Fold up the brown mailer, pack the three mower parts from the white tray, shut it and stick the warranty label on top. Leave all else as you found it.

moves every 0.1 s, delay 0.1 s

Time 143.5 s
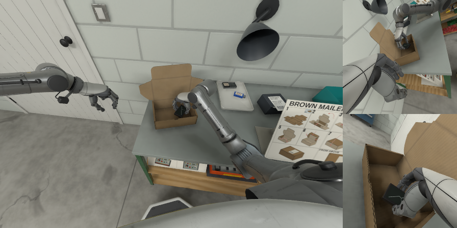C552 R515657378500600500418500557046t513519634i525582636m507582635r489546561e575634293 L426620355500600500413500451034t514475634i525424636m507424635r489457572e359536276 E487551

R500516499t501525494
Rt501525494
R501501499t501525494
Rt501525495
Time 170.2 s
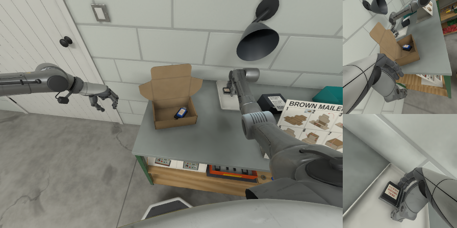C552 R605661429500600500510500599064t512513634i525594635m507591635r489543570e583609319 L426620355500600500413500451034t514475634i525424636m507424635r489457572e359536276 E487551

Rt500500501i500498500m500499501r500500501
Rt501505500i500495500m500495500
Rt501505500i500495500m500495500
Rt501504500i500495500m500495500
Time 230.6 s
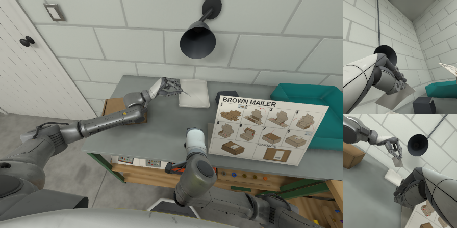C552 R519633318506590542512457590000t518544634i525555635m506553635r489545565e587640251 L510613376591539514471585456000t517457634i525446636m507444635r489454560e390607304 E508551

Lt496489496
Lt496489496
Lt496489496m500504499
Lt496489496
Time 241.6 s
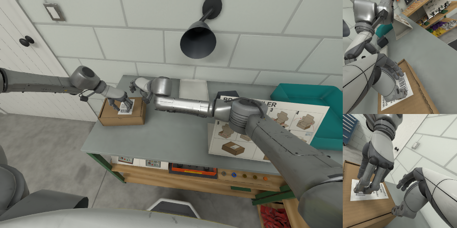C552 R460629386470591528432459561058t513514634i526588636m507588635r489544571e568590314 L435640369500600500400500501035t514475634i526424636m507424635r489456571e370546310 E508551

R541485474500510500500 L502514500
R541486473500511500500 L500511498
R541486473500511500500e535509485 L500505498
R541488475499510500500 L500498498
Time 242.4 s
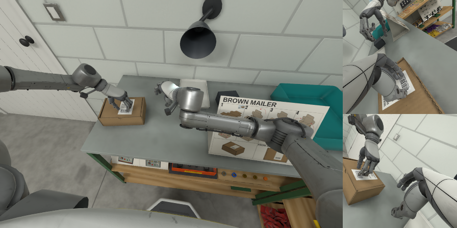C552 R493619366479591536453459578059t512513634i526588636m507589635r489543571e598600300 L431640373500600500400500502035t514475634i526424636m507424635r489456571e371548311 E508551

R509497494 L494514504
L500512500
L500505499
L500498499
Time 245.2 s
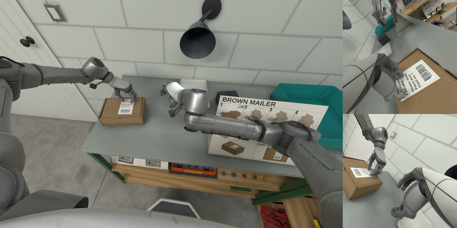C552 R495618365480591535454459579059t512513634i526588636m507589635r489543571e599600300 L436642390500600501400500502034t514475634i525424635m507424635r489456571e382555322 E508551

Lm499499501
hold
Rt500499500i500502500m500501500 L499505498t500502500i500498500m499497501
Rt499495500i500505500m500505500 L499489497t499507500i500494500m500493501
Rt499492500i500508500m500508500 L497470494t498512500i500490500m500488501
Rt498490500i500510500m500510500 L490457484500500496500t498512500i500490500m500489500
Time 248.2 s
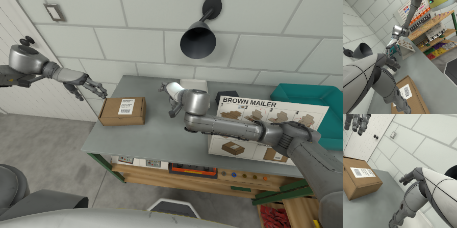C552 R495618365480591535454459579104t509490633i526612635m507612635r489543571e600600299 L412605357526597499403526501103t509510633i526388635m507388636r489456571e355533284 E508551

done
